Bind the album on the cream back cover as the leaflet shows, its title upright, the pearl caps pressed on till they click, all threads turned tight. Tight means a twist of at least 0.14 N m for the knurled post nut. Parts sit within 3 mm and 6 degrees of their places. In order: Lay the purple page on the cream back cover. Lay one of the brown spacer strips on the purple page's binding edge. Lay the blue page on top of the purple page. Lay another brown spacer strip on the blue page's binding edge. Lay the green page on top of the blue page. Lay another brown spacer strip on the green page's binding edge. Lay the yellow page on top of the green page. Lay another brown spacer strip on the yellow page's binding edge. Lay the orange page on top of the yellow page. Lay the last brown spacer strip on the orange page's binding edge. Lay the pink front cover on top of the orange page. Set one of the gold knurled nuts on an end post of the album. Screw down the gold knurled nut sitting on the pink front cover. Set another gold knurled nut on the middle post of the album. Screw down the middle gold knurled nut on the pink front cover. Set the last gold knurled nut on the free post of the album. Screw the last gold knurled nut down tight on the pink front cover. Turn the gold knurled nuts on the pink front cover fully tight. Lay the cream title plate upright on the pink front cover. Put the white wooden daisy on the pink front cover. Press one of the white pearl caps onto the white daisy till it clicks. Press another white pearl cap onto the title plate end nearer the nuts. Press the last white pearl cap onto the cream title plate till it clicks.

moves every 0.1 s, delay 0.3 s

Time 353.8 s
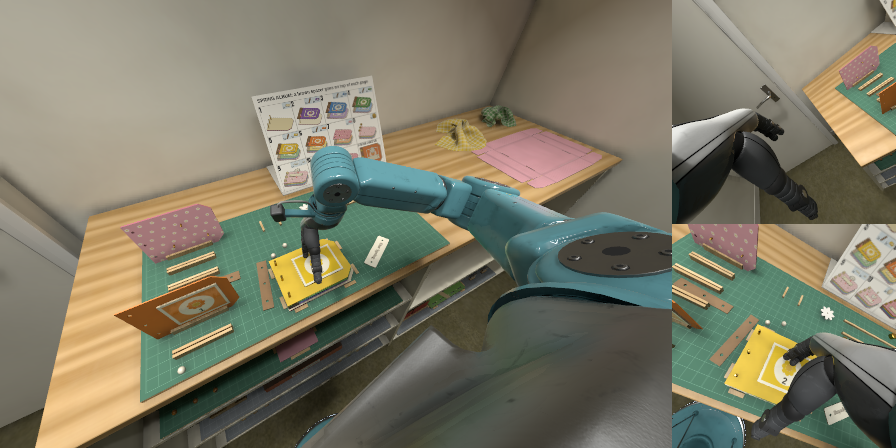C547 R490609317499588453473545585096t515491624i521603625m504604625e568576329 L378541223500600500560500420096t515512623i521394624m504394625e392544152 E463547

R474507460510497497500e439484498
R478511464508498498500e446487493
R486516476506498499500e464490493
R493518488e482493497
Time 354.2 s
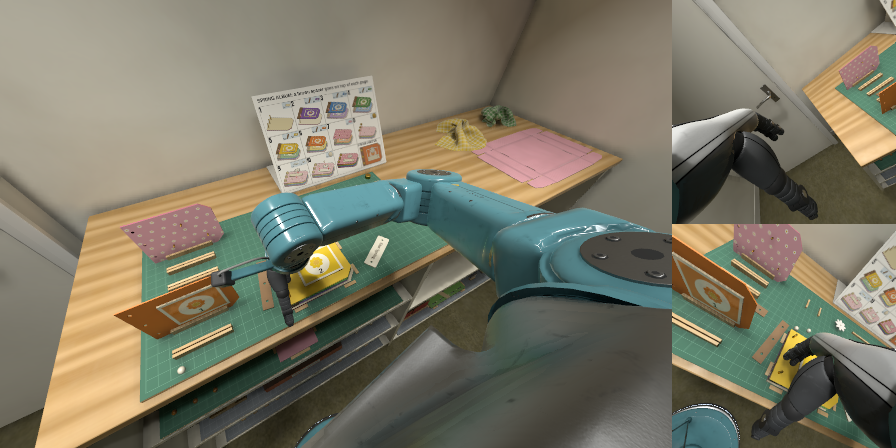C547 R479610299505594467470533589096t515491624i521603625m504604625e544572332 L378541223500600500560500420096t515512623i521394624m504394625e392544152 E463547

R498512497501499500500e494496499
R499505500500500500500
R500501500
hold
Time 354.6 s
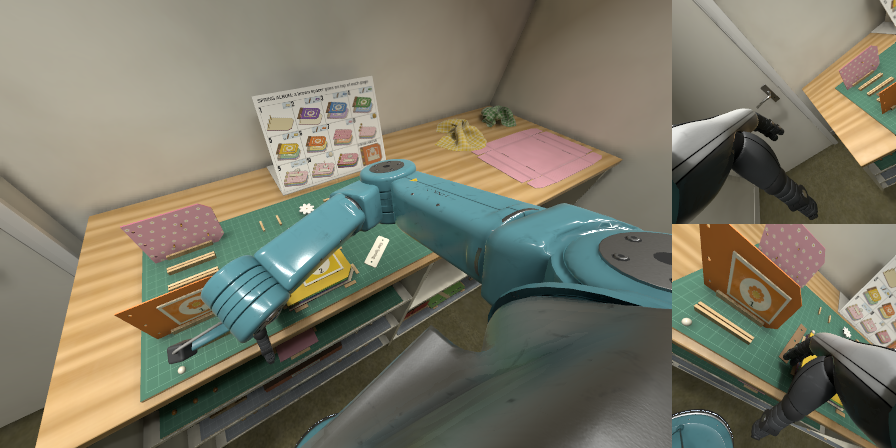C547 R472616288508597476468525591096t515491624i521603625m504604625e527567329 L378541223500600500560500420096t515512623i521394624m504394625e392544152 E463547

hold
hold
R499508500500503500500e497498500
R498516500500505500500e495497499
R498514501500504500500e497498499
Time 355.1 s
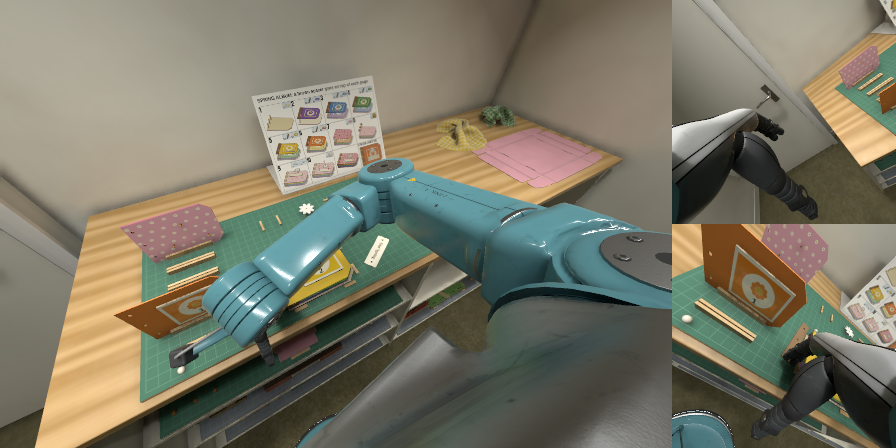C547 R472618288508597476468525592096t515491624i521603625m504604625e527567329 L378541223500600500560500420096t515512623i521394624m504394625e392544152 E463547

R498507504
R497503509
R496501515
R494501519
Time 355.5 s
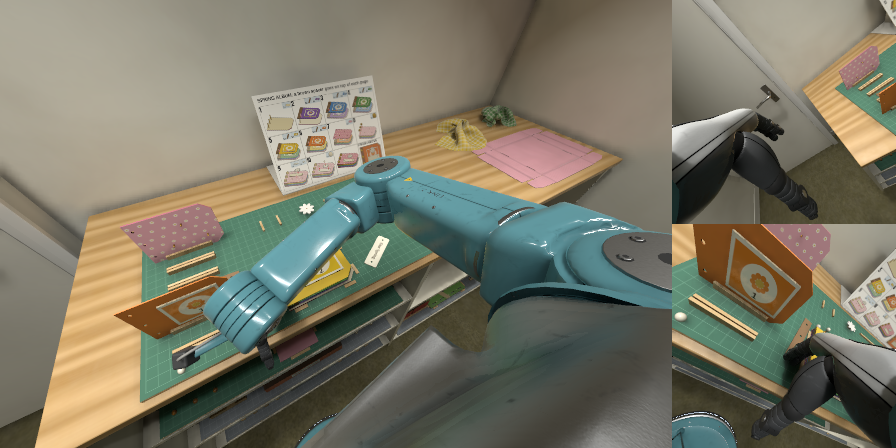C547 R472622288507597476473525593096t515491624i521603625m504604625e526567329 L378541223500600500560500420096t515512623i521394624m504394625e392544152 E463547

R493500520m500504500
R493500520
R494501520
R493501520m499504500
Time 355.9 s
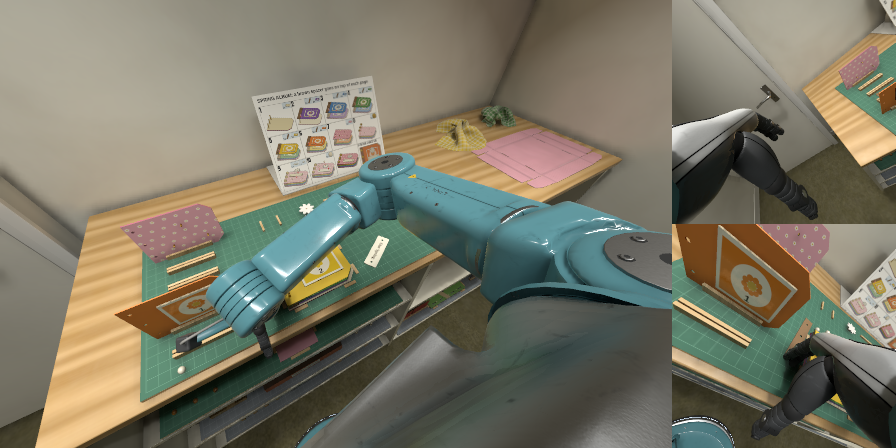C547 R470623294507597476473525593096t515491624i521603625m504600625e528565330 L378541223500600500560500420096t515512623i521394624m504394625e392544152 E463547

R493501520
R493500519m500505499
R494499519m500506499e503492503
R495491514
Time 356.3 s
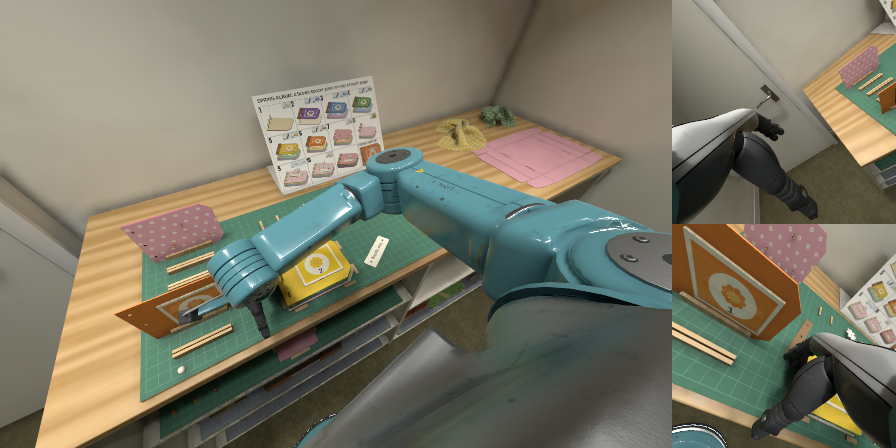C547 R467623301507597476473525593096t515491624i521603625m504601626e530564332 L378541223500600500560500420096t515512623i521394624m504394625e392544152 E463547

R496483511m500501500
R494480518m500498500
R490482528m500497500
R489485530
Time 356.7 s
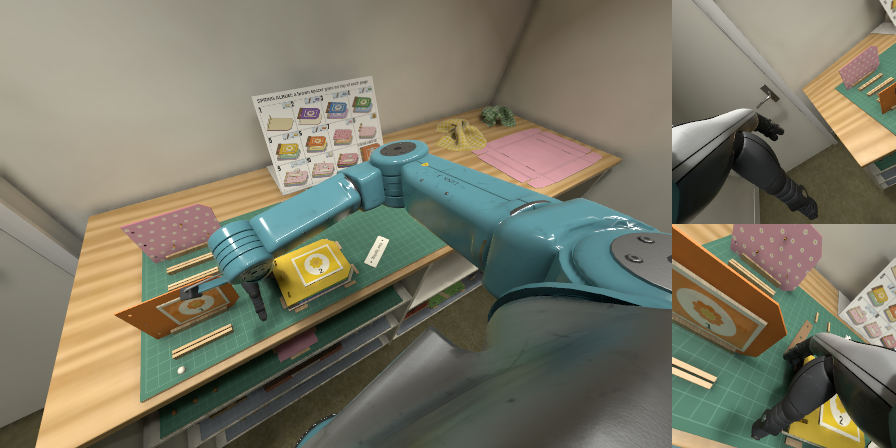C547 R464622309507597476473525593096t515491624i521603625m504606625e532561333 L378541223500600500560500420096t515512623i521394624m504394625e392544152 E463547

R491487526
R495492515
hold
hold
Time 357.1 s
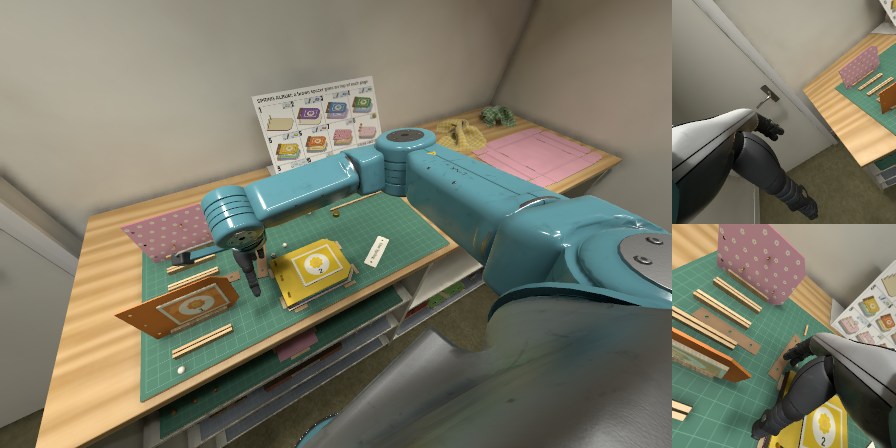C547 R461614319507597476473525593096t515491624i521603625m504604625e533556335 L378541223500600500560500420096t515512623i521394624m504394625e392544152 E463547

hold
hold
hold
hold
Ri499501500m500493500
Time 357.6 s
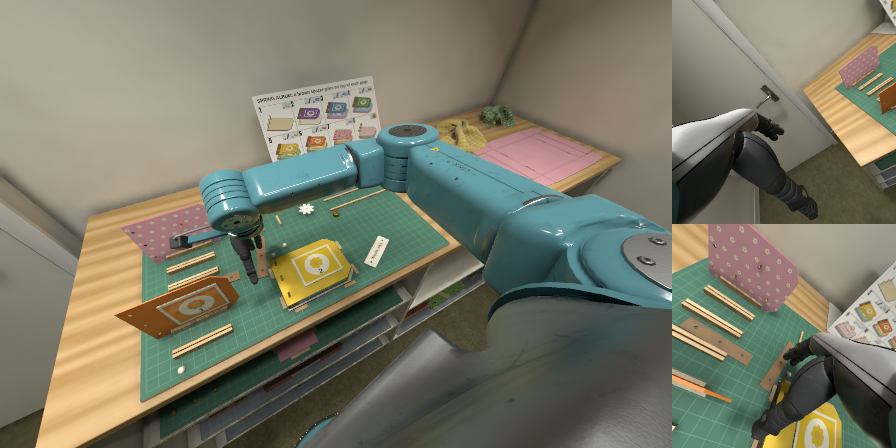C547 R459612323506597476473525593096t515491624i521603625m504604625e533555335 L378541223500600500560500420096t515512623i521394624m504394625e392544152 E463547

Rt500499500i497501499m500468494
Rt500498500i495502499m501447472
Rt500498500i495503499m502453455
Rt500498499
hold
Rm501498493
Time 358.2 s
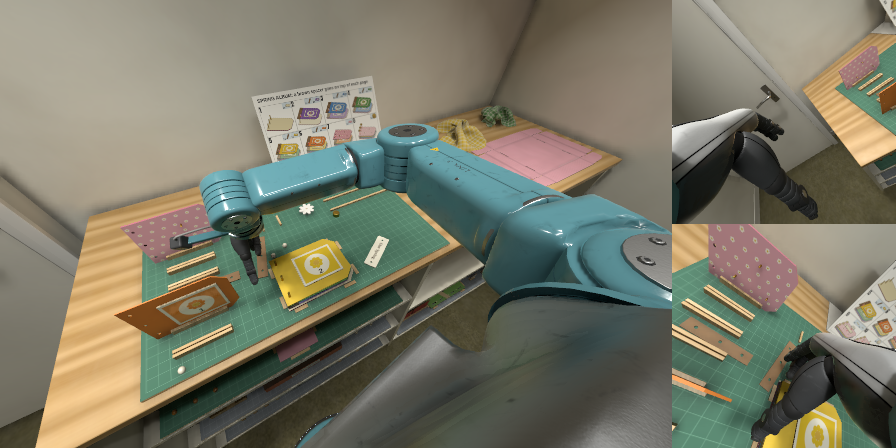C547 R459612323506597476473525593076t515489623i517603625m505557607e533555335 L378541223500600500560500420096t515512623i521394624m504394625e392544152 E463547

Rm500499494
Rm500500496
hold
hold
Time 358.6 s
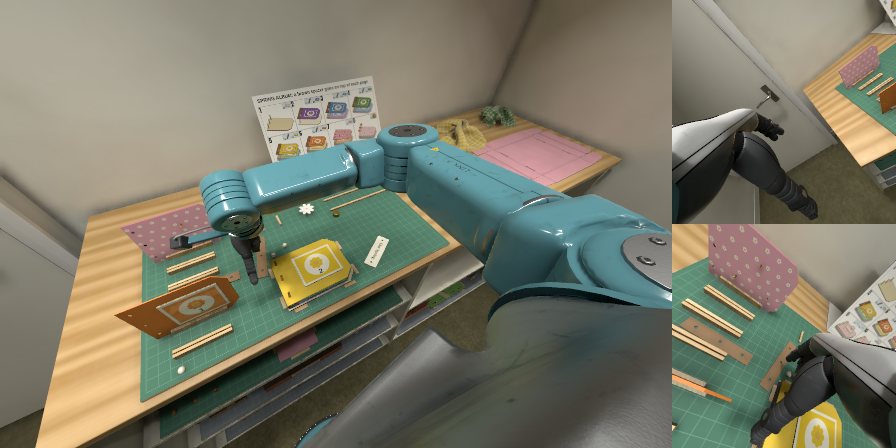C547 R459612323506597476473525593071t515487623i515604624m506544577e533555335 L378541223500600500560500420096t515512623i521394624m504394625e392544152 E463547

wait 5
R499502503501492501500t500507502i500495501
R499503506502484502500t500512502i500489501
R499503507502480502500t500514501i500489500e512496504
R498503508502479503500i500492498e513496504
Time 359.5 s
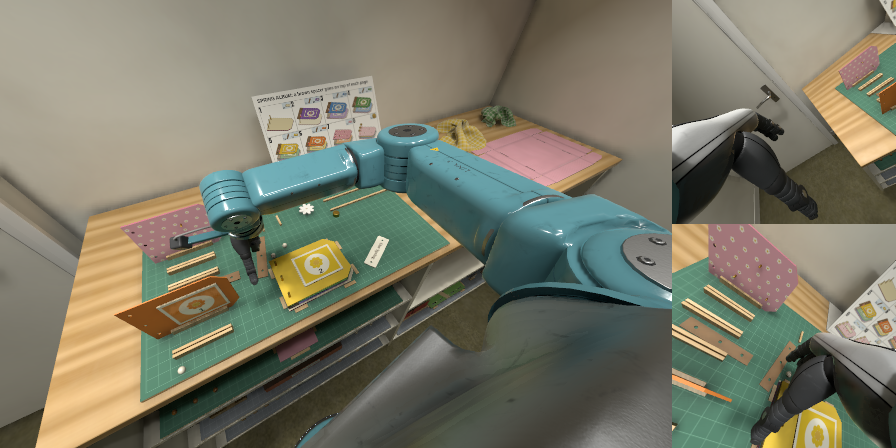C547 R459612323506597476473525593071t515487623i515604624m506544574e533555335 L378541223500600500560500420096t515512623i521394624m504394625e392544152 E463547

R497503508502479503500i500492490
R498502509502479503500t501502497i501488482
R498503509502479503500t501506493i501490485
R498503509501480504500t501511484i501491492
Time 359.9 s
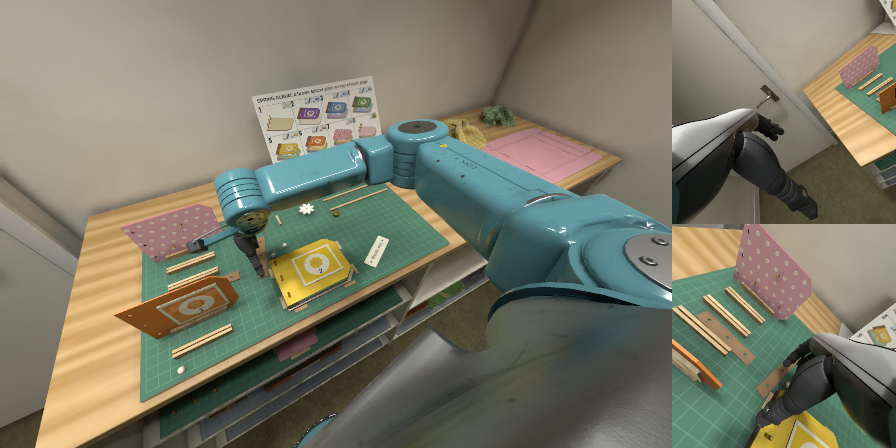C547 R459613326509598481448521583049t515503626i515590625m506544574e537554336 L378541223500600500560500420096t515512623i521394624m504394625e392544152 E463547

R498503508501480504500t500510484i501490498
R498503509502479503500t500510489i501495499
R498503509502479503500t501510496i501495500
R498503509502479503500t500505500i500498500e508497501
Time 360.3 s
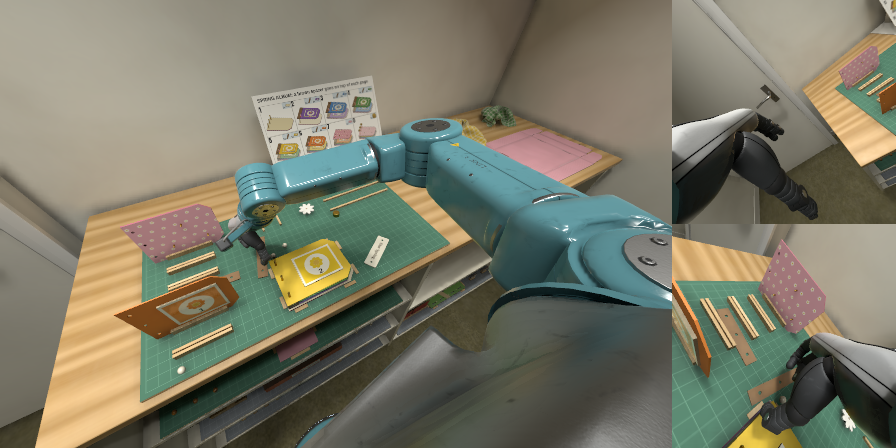C547 R458614330510599486424516563034t517511617i516576608m506544574e543554337 L378541223500600500560500420096t515512623i521394624m504394625e392544152 E463547

R499503509502479504500t499499500i500496499m500500499e507497501
R499503509502479504500t500497500i500499500m501500500
R498503509502479503500t501503499
R498503509501479503500
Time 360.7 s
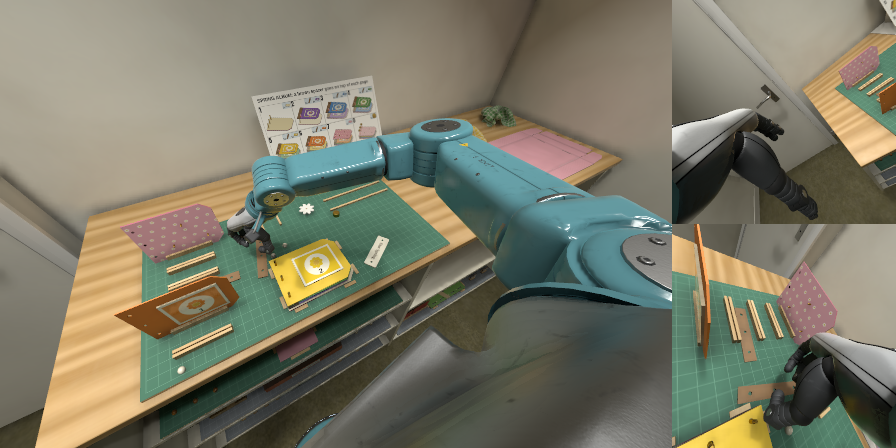C547 R457616334509599492408511537018t517523607i517568608m506544574e547554338 L378541223500600500560500420096t515512623i521394624m504394625e392544152 E463547

R498504508501479503500t501505500m499500500
R498506508502479503500t500502499i500498499
R498511508502481503500t500504499i501494498m500500497
R499515507501483503500t499500500i500499500m501500500
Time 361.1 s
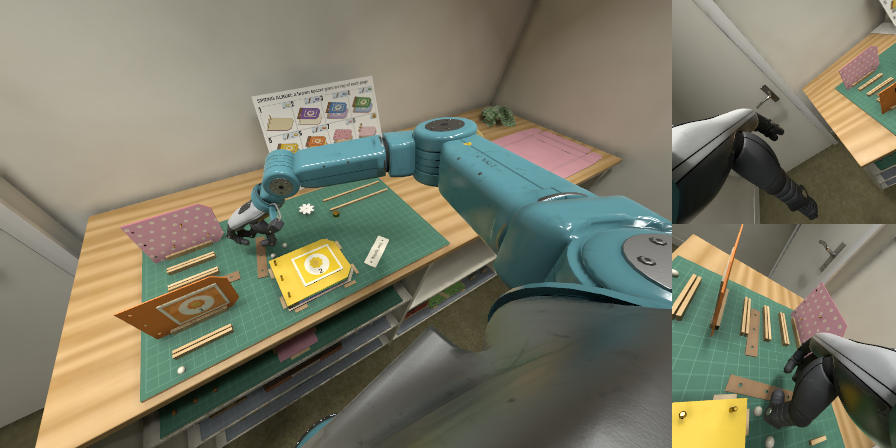C547 R456617338505600496400506508017t517524606i517567607m507544574e548554338 L378541223500600500560500420096t515512623i521394624m504394625e392544152 E463547

R500517505501488502500t500500501i500503501m500500501
R500516502501492501500i499504501
R500510500
hold
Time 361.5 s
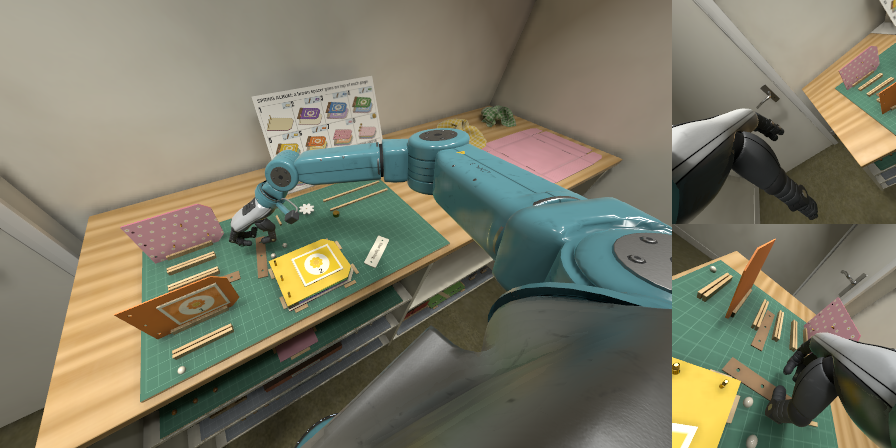C547 R455621341501600499402501480011t517527606i518564606m507544573e546559337 L378541223500600500560500420096t515512623i521394624m504394625e392544152 E463547

hold
hold
hold
R501507500
R501514500
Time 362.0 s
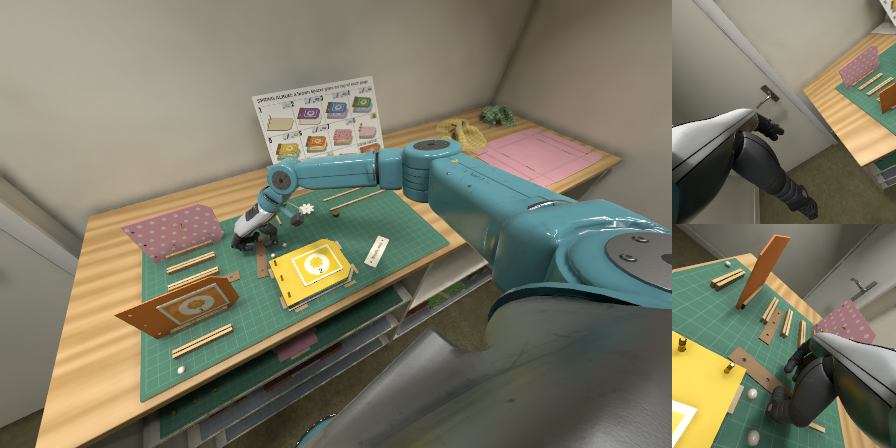C547 R455626342500600500404500473014t517527607i517568607m506544574e545562336 L378541223500600500560500420096t515512623i521394624m504394625e392544152 E463547

R500515500
R500510500
R500505500
R500502500
